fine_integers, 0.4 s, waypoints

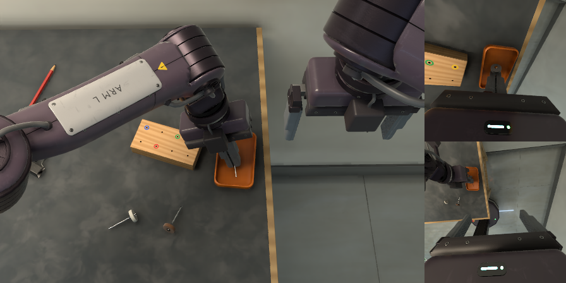R 448 -231 285, 0 0 -100, 0 -100 0, 110. L 525 -110 22, -23 -30 -92, 5 -95 30, 1. Camera 169 -76 826, 44 0 -90, -1 -100 -1
44784,-23096,28516,-31407,-12,31,11000,52494,-10977,2171,28104,126,-3404,116

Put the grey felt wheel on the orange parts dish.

44798,-23114,28508,-31416,-10,17,11000,52457,-10456,3581,28106,133,-3408,1616
